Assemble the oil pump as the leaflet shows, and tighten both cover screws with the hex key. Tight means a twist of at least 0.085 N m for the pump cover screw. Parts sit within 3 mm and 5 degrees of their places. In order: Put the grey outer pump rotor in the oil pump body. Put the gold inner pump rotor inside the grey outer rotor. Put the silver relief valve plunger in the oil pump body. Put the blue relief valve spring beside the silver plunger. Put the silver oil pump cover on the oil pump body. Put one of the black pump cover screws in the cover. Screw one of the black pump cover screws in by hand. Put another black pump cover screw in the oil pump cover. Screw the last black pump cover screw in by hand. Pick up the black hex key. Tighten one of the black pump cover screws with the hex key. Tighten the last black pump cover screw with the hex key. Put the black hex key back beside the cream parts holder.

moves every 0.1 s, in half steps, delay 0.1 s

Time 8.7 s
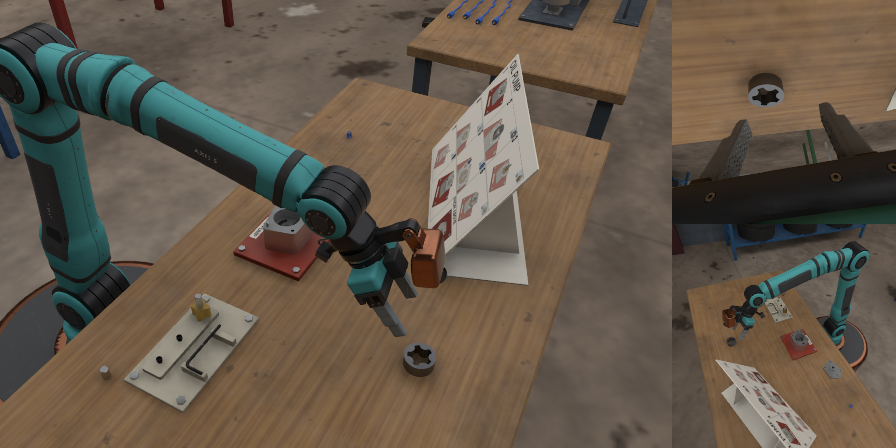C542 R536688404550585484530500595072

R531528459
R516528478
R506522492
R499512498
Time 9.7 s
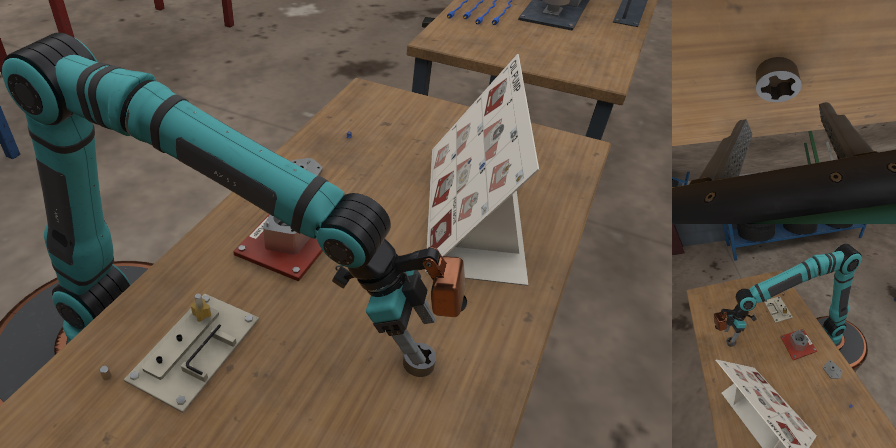C542 R543694395550585484530500595072

R499542498
R499546498
R497542499
R498536501
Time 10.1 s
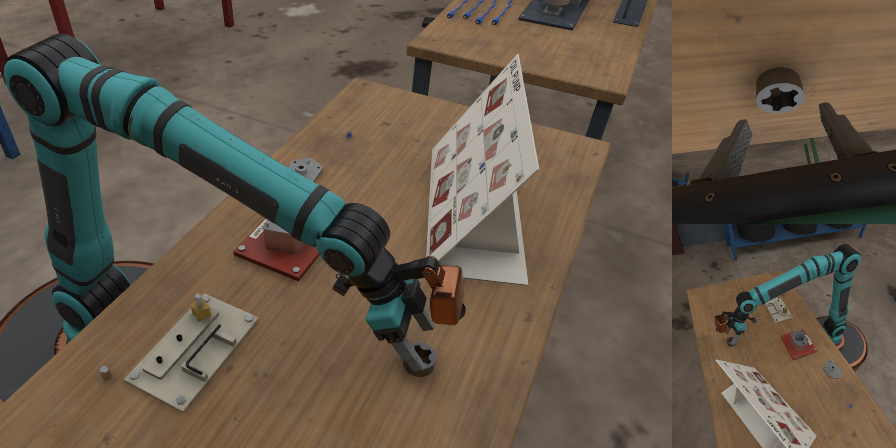C542 R544699395550585484530500595072

R498522501
hold
hold
hold
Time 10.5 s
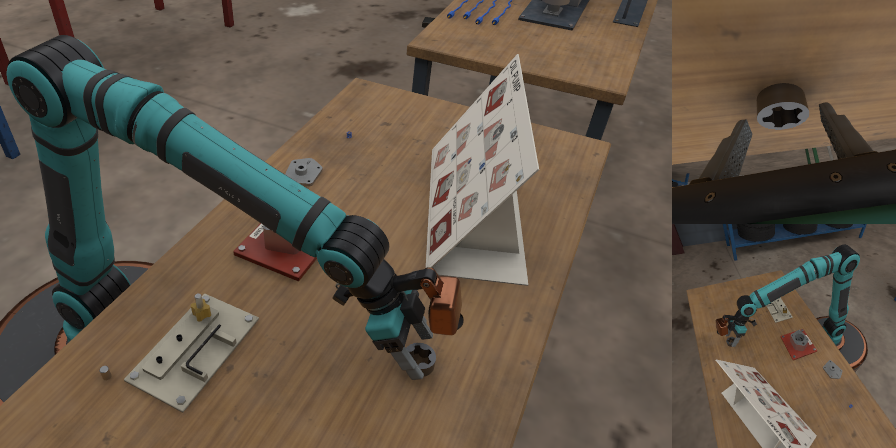C542 R544704395550585484530500595072

hold
R498498501502500499460
R498498501502500499460
R498498501500500500460
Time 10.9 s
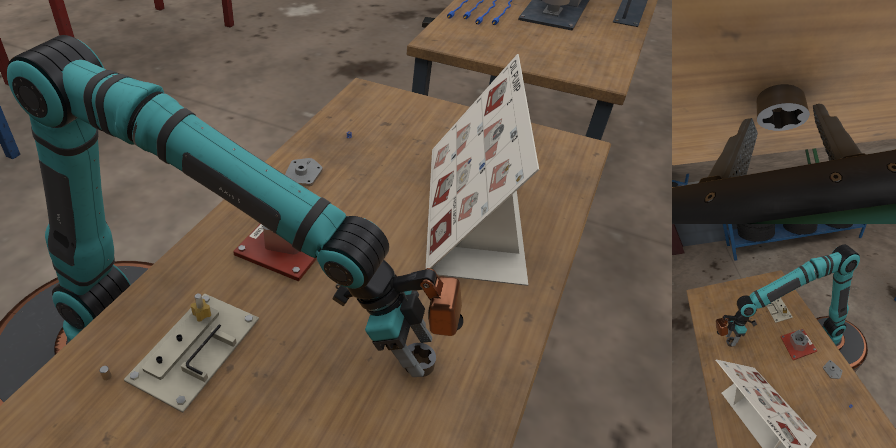C542 R544704395550585484530500595052

R498498501500500500490
R498498501500500500490
R498498501500500500490
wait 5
R494482506
R487464512
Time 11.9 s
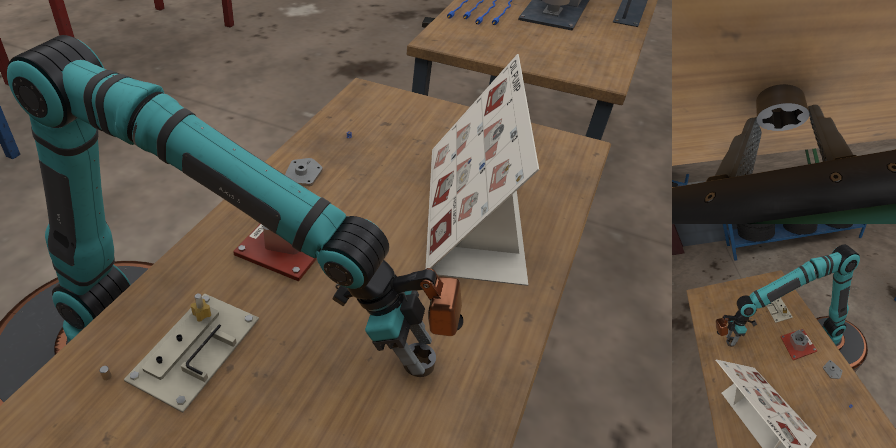C542 R544704395550585484530500595051

R472450532
R456444554
R437448579
R423454595
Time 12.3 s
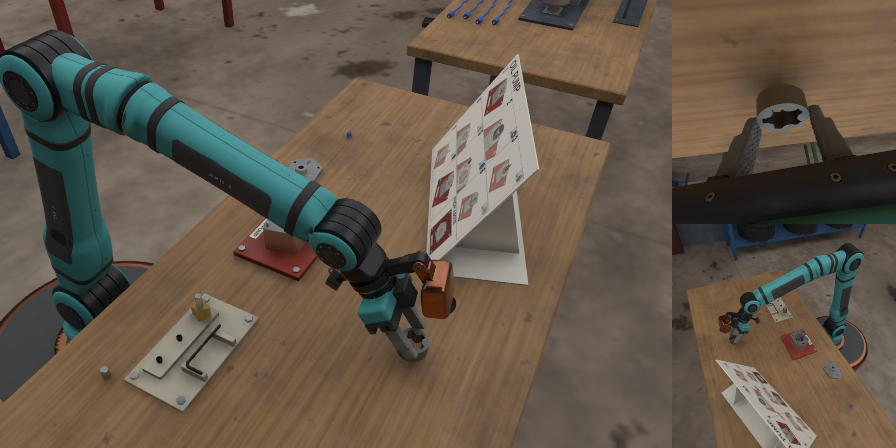C542 R539698400550585484530500595051

R413460605
R409464610
R408466613
R406466615
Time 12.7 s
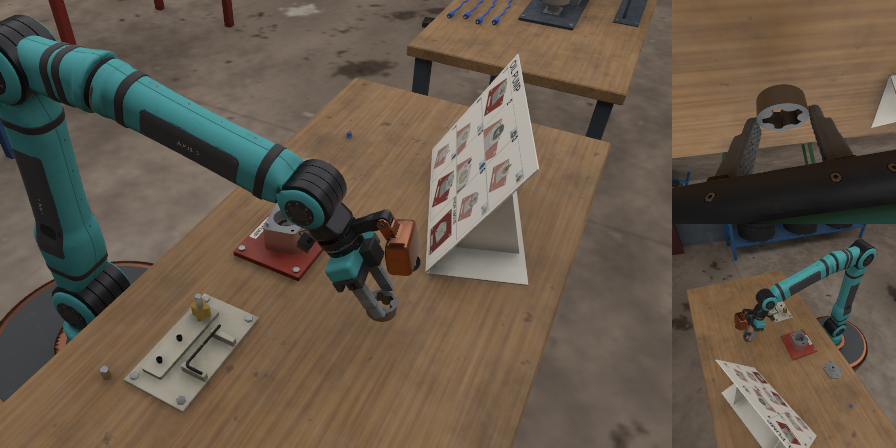C542 R528693414550585484530500595051

R406466615
R406466615
R408466613
R408468613
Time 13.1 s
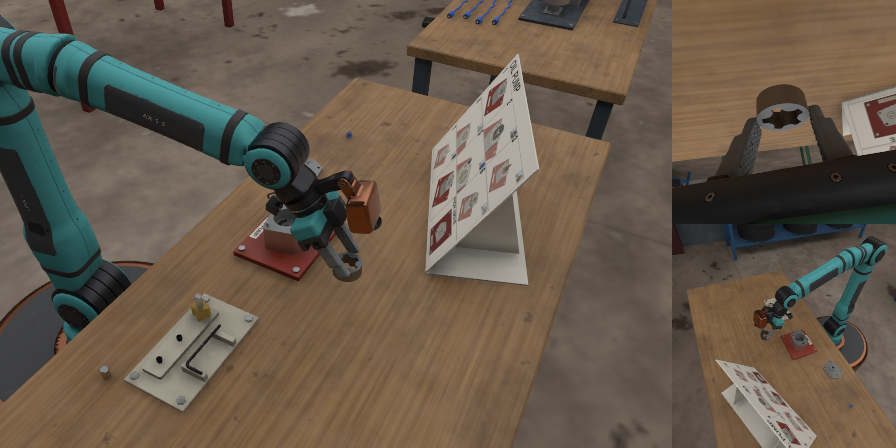C542 R514688432550585484530500595051

R408468613
R408468613
R409470610
R414476607
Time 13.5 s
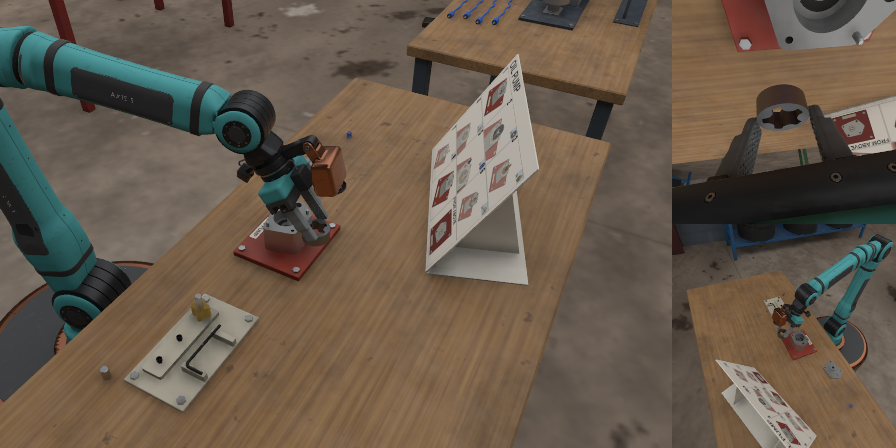C542 R498683451550585484530501595051

R424492593
R437508579
R457526551
R477532528
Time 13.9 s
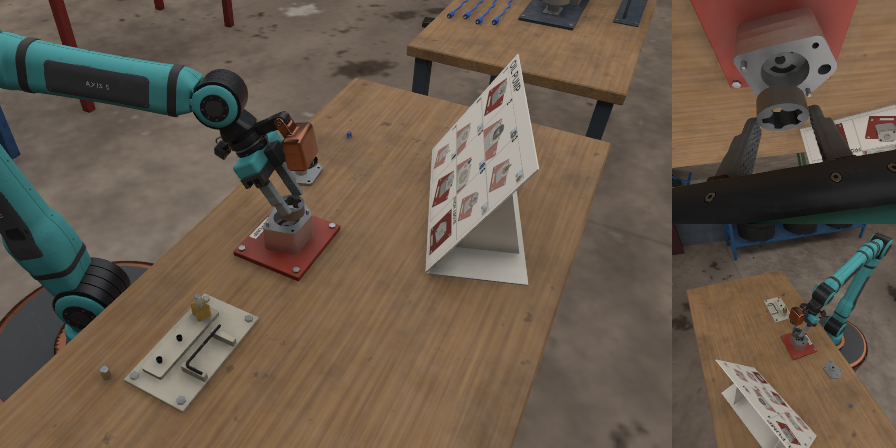C542 R487682465550585484530500595051

R491526511
hold
hold
hold
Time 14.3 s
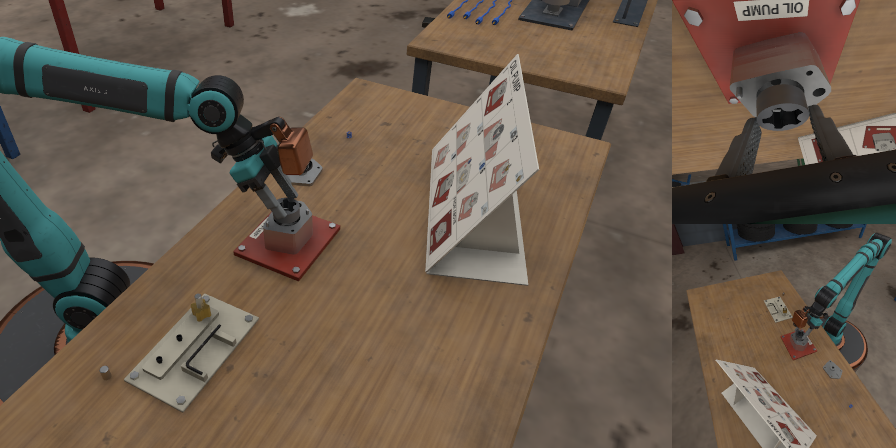C542 R485686468550585484530500595051

hold
R498504501
R499508503
R499514503
R499516503
R498518501
